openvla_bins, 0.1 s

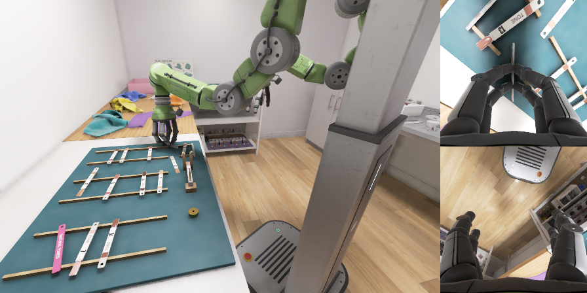R 179 -186 925, -2 90 43, -55 35 -76, 126, tips 18 -74 147, 18 74 147, -18 74 147, -18 -74 147. L -215 -17 798, 2 96 27, -50 24 -83, 0, tips 19 6 145, 18 -7 147, -18 -7 146, -18 6 146. Base. Camera 370, 2 -90 -44

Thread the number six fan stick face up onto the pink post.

128 128 128 128 128 128 255 128 128 128 128 128 128 128 128 128 128 128 128 128 126 127 130 132 129 0 128 128 128 128 128 128 128 128 128 128 128 128 128 128 128
